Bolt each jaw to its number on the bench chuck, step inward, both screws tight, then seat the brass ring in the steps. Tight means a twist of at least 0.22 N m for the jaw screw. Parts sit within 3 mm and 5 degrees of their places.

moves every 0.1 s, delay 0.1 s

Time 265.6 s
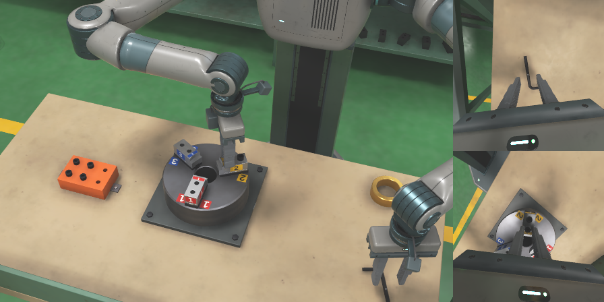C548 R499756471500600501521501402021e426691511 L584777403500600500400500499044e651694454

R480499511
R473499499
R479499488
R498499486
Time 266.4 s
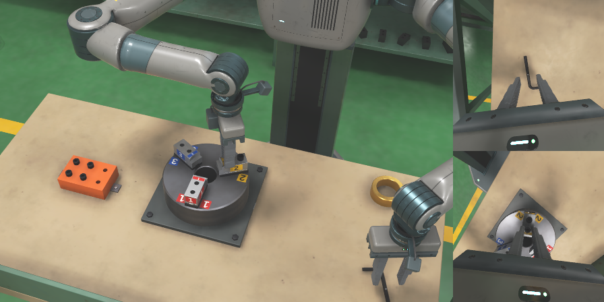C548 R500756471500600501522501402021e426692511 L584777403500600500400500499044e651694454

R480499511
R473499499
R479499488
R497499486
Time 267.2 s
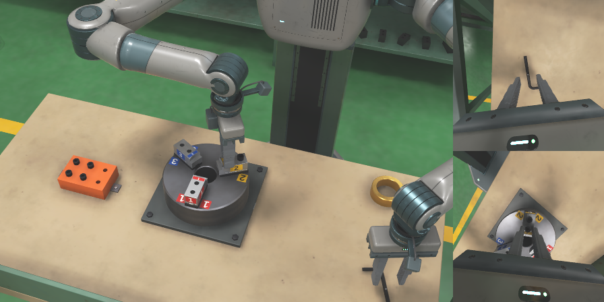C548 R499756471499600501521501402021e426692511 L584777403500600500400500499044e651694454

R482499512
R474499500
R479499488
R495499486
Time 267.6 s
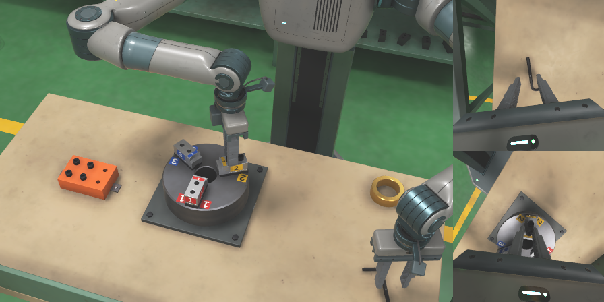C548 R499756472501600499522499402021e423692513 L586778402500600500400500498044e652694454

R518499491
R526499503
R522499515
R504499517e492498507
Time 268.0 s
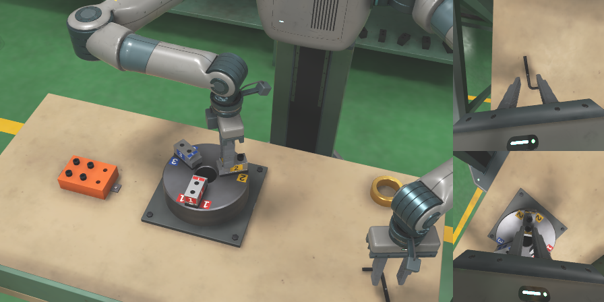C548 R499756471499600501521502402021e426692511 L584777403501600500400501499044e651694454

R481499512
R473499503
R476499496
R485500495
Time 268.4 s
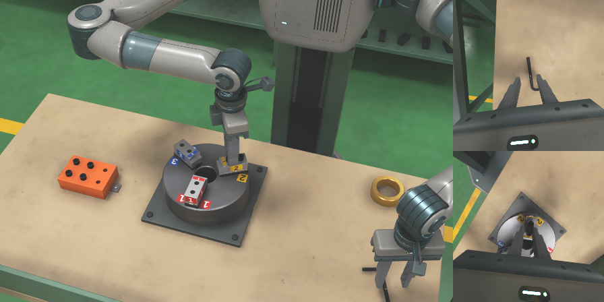C548 R499756472501600499522499402021e423691513 L586778402500600500400500498044e652694454

R493500497
hold
hold
hold
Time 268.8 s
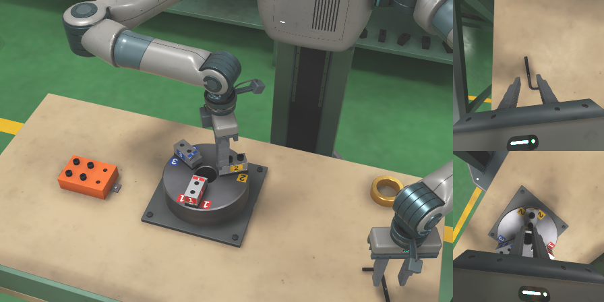C548 R495756471500600500521500402018e422691514 L584778403500600500400500499044e651694454

hold
hold
hold
R499491501
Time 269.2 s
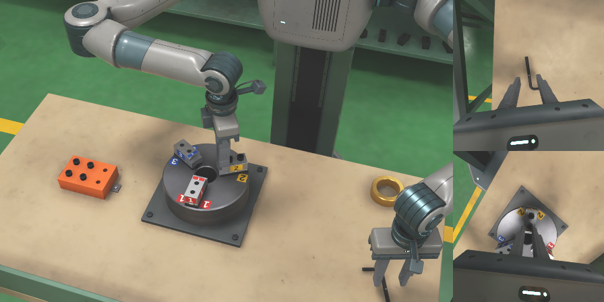C548 R495756471500600500521500402018e422691514 L585778403500600500400500499044e651694454

R498483501500501500500
R492477502500504500500
R484477504500509500503
R467484507500517500500
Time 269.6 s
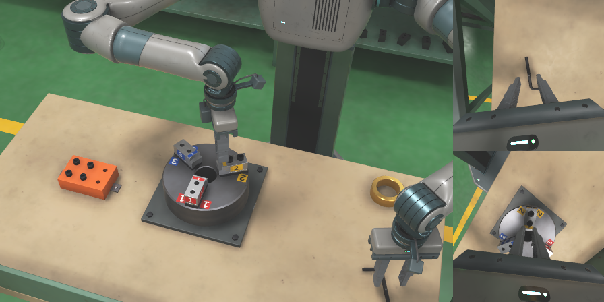C548 R494751471500600500519500402019e422689514 L585778403500600500400500499044e651694454

R451493509500525500500
R436501512500532500500
R427504513500536500500
R423505514500538500500e463503556
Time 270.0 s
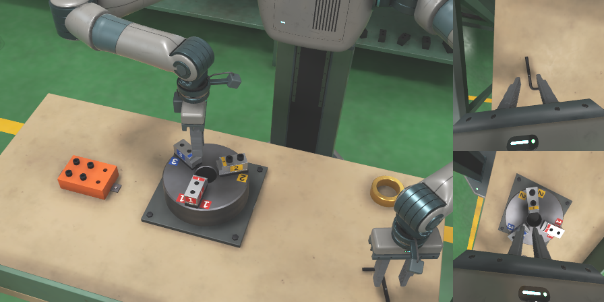C548 R478749474500600500490500400021e413688524 L585778403500600500400500499044e652694454

R422505514500539500503e467502556
R423505513500540501500e472503553
R423505513500540501504e477502550
R423506513500540501500
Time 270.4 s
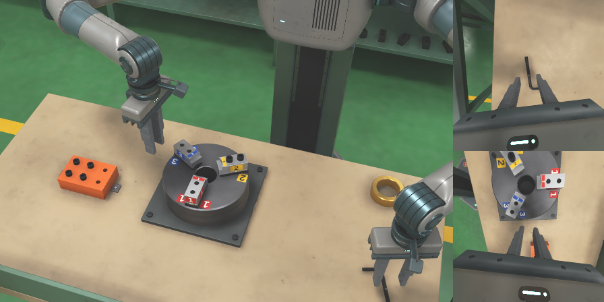C548 R452751478501600500447501415027e401689544 L585778403500600500400500498044e651693454

R422506513500539501500
R425508513500538501500
R430513513500536501500
R442525511500530501500
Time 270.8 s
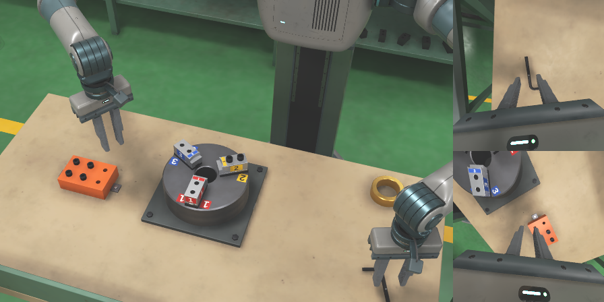C548 R426754482501600500415501447026e395690560 L585778403500600500400500499044e651694454

R455538508500523501500
R472546505500514501500
R486547503
R495539502499503501500e501511498
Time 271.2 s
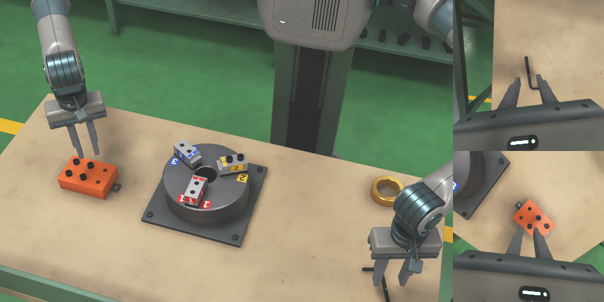C548 R412766484501600501405501470026e393694567 L585778403500600500400500499044e651694454

R499530501
R500517501
hold
hold
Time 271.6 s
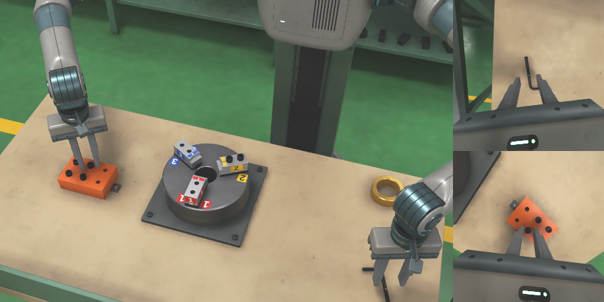C548 R411776485500600500404500472026e393697568 L585778403500600500400500499044e651693454

hold
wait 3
R503498500
hold
hold
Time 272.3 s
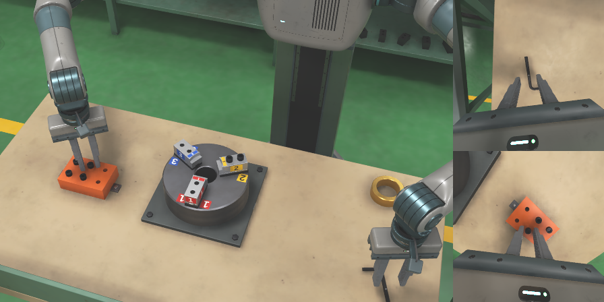C548 R411776485500600500404500472026e393698568 L585778403500600500400500499044e651694454

hold
hold
R501499501500500500474
hold
hold
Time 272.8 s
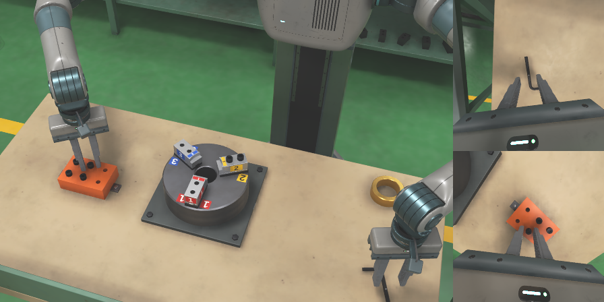C548 R411776484500600500404500472025e393698568 L585778403500600500400500499044e651694454

hold
R501497501
R501491501
R501480501
R501462500
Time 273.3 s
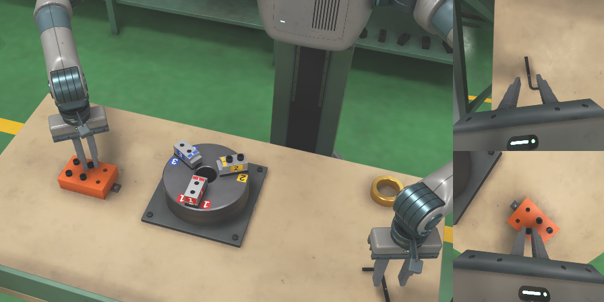C548 R411775485500600500404500472015e393698568 L585778403500600500400500499044e651694454

R504446499
R512435495
R522434490
R537443482
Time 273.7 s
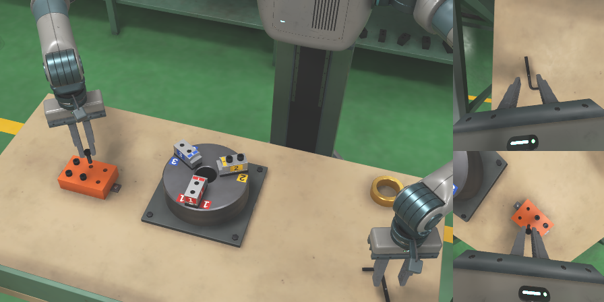C548 R412761484500600499404500472015e393693568 L585778403500600500400500499044e651694454

R549456475e513481456
R559472469e517484449
R565483466
R568490465
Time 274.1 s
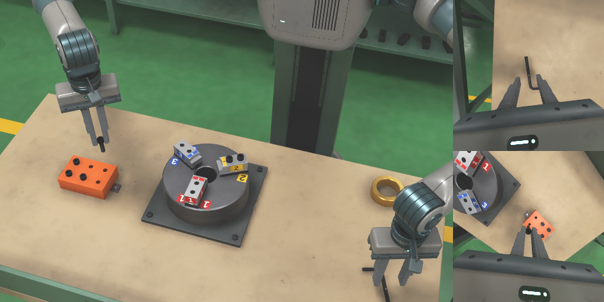C548 R426745476500600500404500472015e396686556 L585778403500600500400500499044e651694454

R570494465
R570495465
R569495465
R568495465
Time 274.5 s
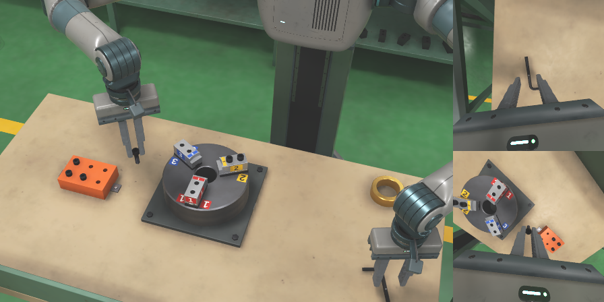C548 R449742464500600500404500472015e405684536 L585778403500600500400500498044e651694454

R566496466
R558498471e539497454
R546502478e532498465
R529508486
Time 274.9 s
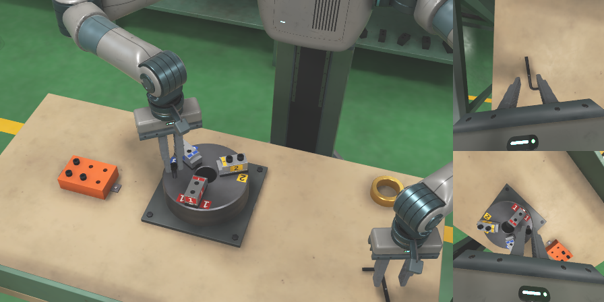C548 R471741452500600501404500472015e418683518 L585778403500600500400500499044e651694454

R515513493
R506511498
hold
hold
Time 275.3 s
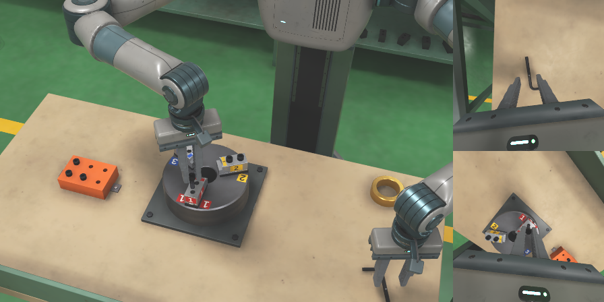C548 R479745448500600500404500472015e423684513 L585778403500600500400500499044e652693454

R500500502
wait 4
R499500502
hold
hold
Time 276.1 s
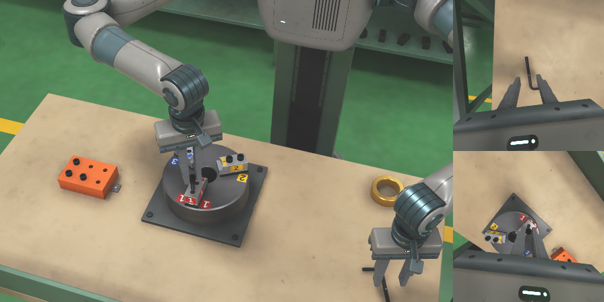C548 R479745448500600500404500472015e423685513 L585778403500600500400500498044e652694454

R499499501
hold
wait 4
R500504501
R500510501
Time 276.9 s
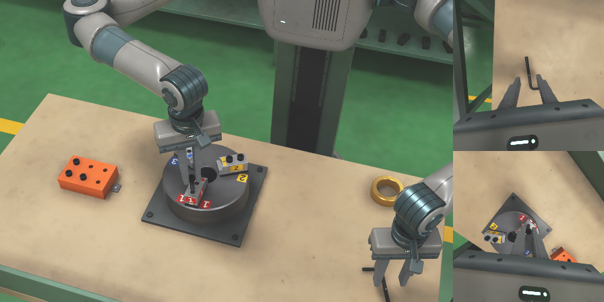C548 R478745448500600500404500472015e423685513 L585778403500600500400500499044e651694454

R500517501
R500520501
R500520501
R500518501500503500500
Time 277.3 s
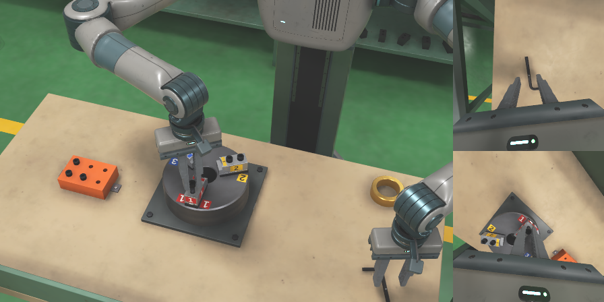C548 R478751448500600500404500472015e423687513 L585778403500600500400500499044e651694454

R499511501500516500500
R500505501500532500500
R500501501500545500500
R500500501500547500500
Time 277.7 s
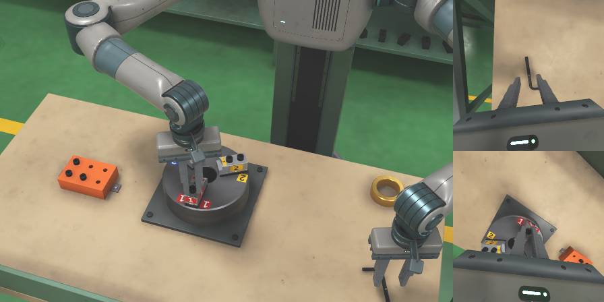C548 R478755448500600500400500493015e423690513 L585778403500600500400500499044e651693454

R500500501500535500500
hold
hold
hold
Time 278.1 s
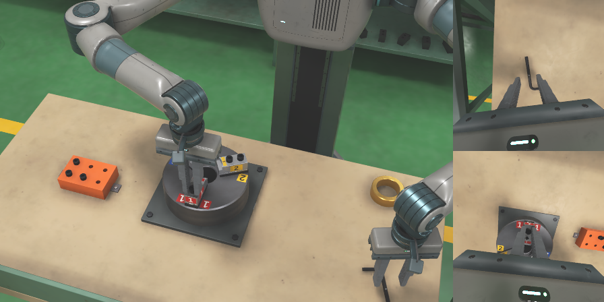C548 R478755448500600500405500530015e423690513 L585778403500600500400500499044e651694454

hold
hold
R500500501500500500510
R500500501500500500503
R498500506
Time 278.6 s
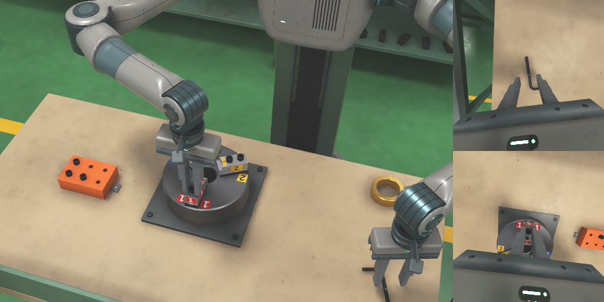C548 R478755448500600500405500531026e423690513 L585778403500600500400500499044e651694454

R495498515
R491497511
R487498495
R491498482
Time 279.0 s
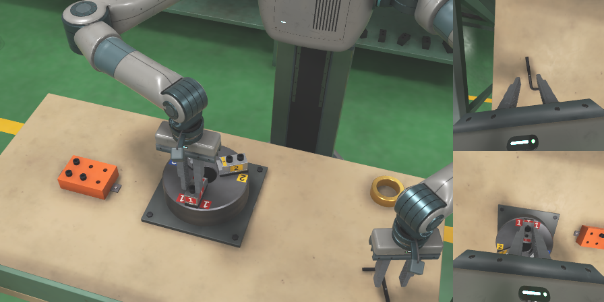C548 R478755450501600500405501530021e421691515 L585778403500600500400500498044e652694454

R503499479
R513500493
R518500514e505498495
R511499526e493499507
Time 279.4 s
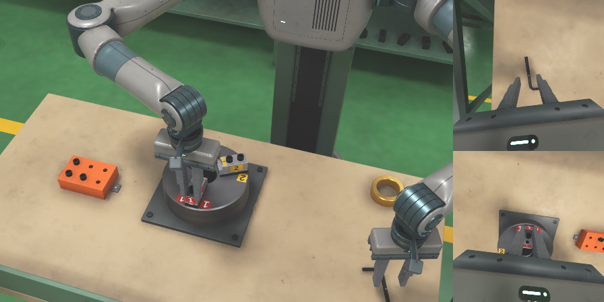C548 R478755445500600501405500531021e425691512 L584778403500600500400500499044e651693454

R498498526e486500514
R487498511e489502511
R481499489e499501501
R488500476
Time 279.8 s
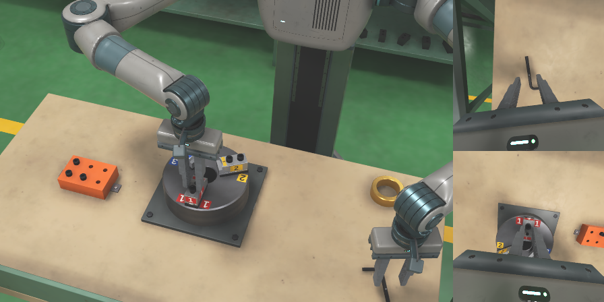C548 R479755452500600500405500530021e421690515 L585778403500600500400500498044e652693454

R501500476
R512500492
R518500514
R511499526
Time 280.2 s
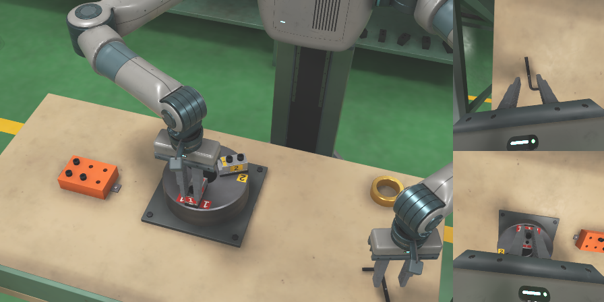C548 R478755445500600501405500531021e425690512 L584778403500600500400500499044e651694454

R498499527
R487499511
R481500489
R488500476
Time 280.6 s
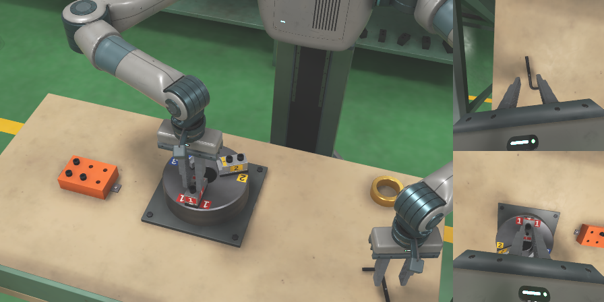C548 R479755452500600500405500530021e421690515 L585778403500600500400500498044e652693454

R501500475
R512500492
R518500514
R511499527
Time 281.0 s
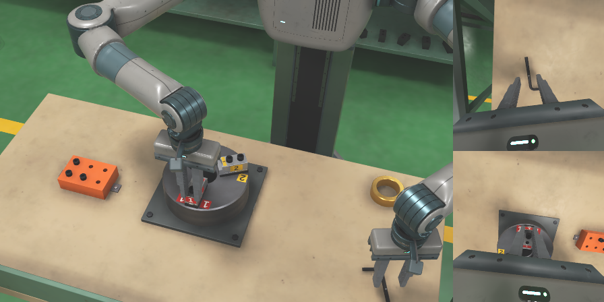C548 R478756445500600501405499531020e425690512 L584778403500600500400500499044e651694454

R498499527
R487499511
R481499488
R488500476
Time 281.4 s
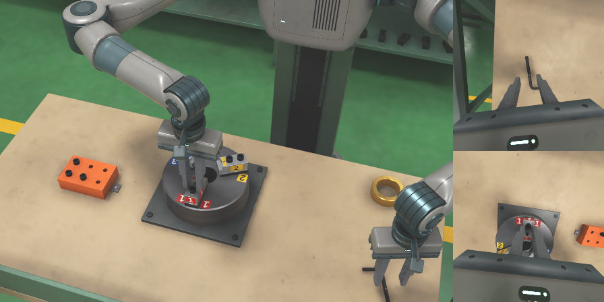C548 R479756452500600500405500530021e421691515 L585778403500600500400500498044e652693454

R501500475
R512500492
R518500514e504498495
R511499527e494498507
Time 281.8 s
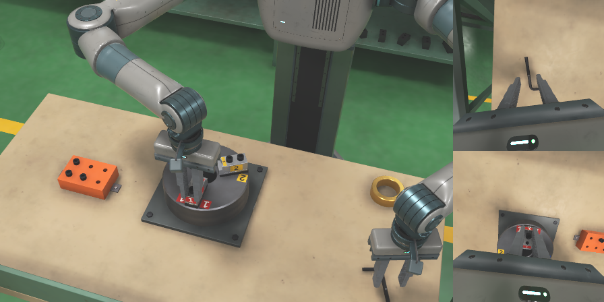C548 R478756445500600501405500531020e425691512 L584778403500600500400500499044e651694454

R498498527
R487498511
R481499489
R488500476
